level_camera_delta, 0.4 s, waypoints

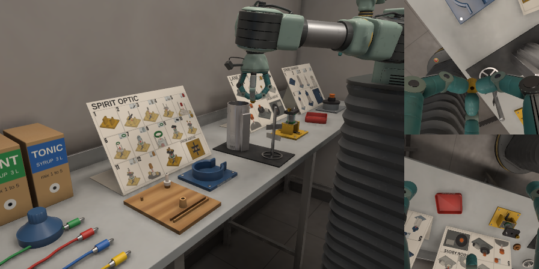R 735 86 1443, 0 100 0, -79 0 -61, 142, tips 0 -82 147, 71 41 147, -71 41 147. L 168 205 976, 0 100 0, -73 0 68, 12, tips 0 14 133, 12 -6 133, -12 -6 133. Base. Camera 458, 0 32 95, 100 1 0

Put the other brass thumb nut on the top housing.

R501501501500500500500 L574490613501439500488t500496497i496505496m506503496
